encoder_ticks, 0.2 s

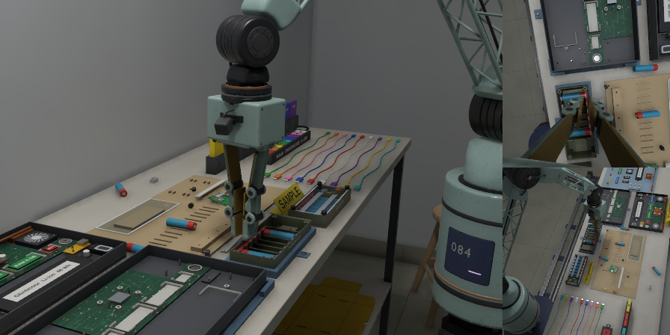R joints 8 34 106 0 40 -21, 760 -107 890, 0 0 -100, 22 -98 0, 15. Torso joints 15. Base. Camera 1403 696 1299, -61 -74 -28, -78 63 2
2143,2434,3251,2047,2508,1811,15,15,0,0,2048

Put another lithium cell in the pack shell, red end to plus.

2186,2445,3230,2048,2518,1994,25,15,0,0,2048
